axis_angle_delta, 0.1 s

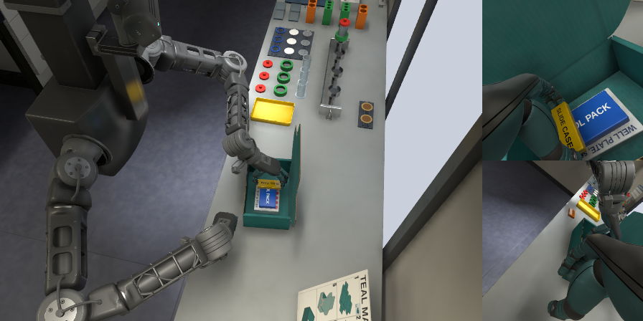R 399 -212 125, 0 -1 -100, -1 100 -1, 42, tips 15 19 124, 21 75 126, 4 76 125, -13 76 122. L 499 46 57, 1 -1 -100, -99 -11 -1, 77, tips 15 -4 124, 23 -96 125, 6 -97 125, -11 -43 56. Base. Camera 577 -661 1178, -14 57 -81, 98 21 -2

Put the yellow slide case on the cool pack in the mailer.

right gripper: 4.2; thumb: 0.0 -0.1 0.0; index: 0.0 0.0 0.0; middle: 0.0 0.0 0.0; ring: 0.0 0.1 0.0
left position: 0.0 0.0 0.0; gripper: 6.3; thumb: 0.0 -0.6 0.0; index: 0.0 0.3 0.0; middle: 0.0 0.3 0.0; ring: 0.0 0.0 0.0
base: 0.0 0.0 0.0
